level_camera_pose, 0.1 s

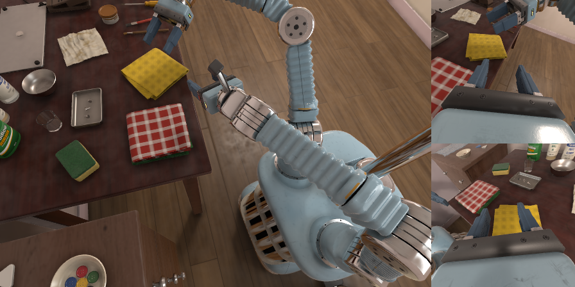R -156 505 564, -47 43 -77, -85 1 53, 60. L -24 506 433, -47 42 78, 85 0 52, 60. Camera 1384, 1 90 44, 100 -2 0
R461626391453543423415501553060 L494626358453542578585500552060

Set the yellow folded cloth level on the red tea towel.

R452630392453541422414500552055 L487630370452541578585500553055
